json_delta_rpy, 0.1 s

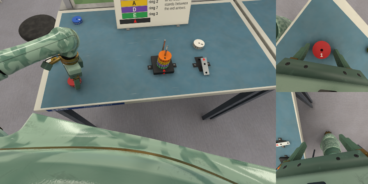R 340 -423 187, 0 0 -100, -84 -54 0, 110. L 367 371 17, -23 20 -95, 69 73 -1, 80. Base. Head 12 64. Camera 123 13 542, 42 9 -90, 22 -98 0

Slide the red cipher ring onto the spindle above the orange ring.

{"left": {"position": {"x": 0.4, "y": 0.0, "z": 0.5}, "grip": 0.36}}
